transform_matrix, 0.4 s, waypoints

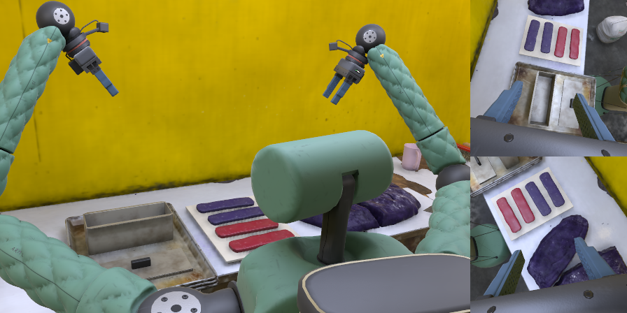R 765 -327 422, 10 48 -87, 99 -13 5, 72. L 708 341 468, 6 -57 -82, -99 -14 3, 72. Base. Camera -468 296 682, 91 -23 -33, -24 -97 3
right matrix: 0.087 0.991 0.102 0.765 0.868 -0.125 0.481 -0.327 0.490 0.047 -0.871 0.422; gripper: 0.072
left matrix: 0.130 -0.990 0.060 0.708 -0.811 -0.141 -0.568 0.341 0.571 0.025 -0.821 0.468; gripper: 0.072
base: 0.000 0.000 0.000

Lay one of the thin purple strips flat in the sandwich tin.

right matrix: -0.001 1.000 -0.002 0.821 0.940 0.002 0.340 -0.310 0.340 -0.001 -0.940 0.460
left matrix: -0.002 -1.000 0.000 0.792 -0.940 0.002 -0.342 0.330 0.342 -0.001 -0.940 0.460
